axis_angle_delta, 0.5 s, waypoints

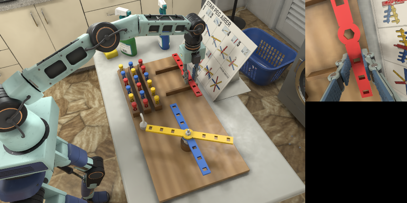R 674 256 59, -1 1 -100, 99 12 -1, 25. Base. Camera 419 -509 843, 6 65 -76, 98 -18 -8

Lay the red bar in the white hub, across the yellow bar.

position: -1.0 -4.4 6.3; rotation: 0.02 -0.01 1.00 22.3; gripper: 0.0
base: 0.0 0.0 0.0
